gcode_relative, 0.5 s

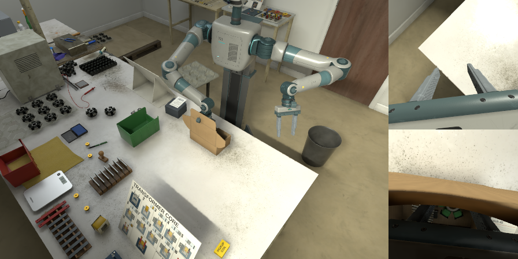R 570 109 811, 9 -2 -100, -13 -99 0, 81. L 431 571 991, 29 28 -91, 69 -72 0, 75. Base. Camera 1532 716 2015, -58 -41 -71, -57 82 -1

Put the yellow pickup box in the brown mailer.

T1 G91 G1 X0.2 Y-0.1 Z-5.5 A-0.1 B0.2 C0.0 S96.5
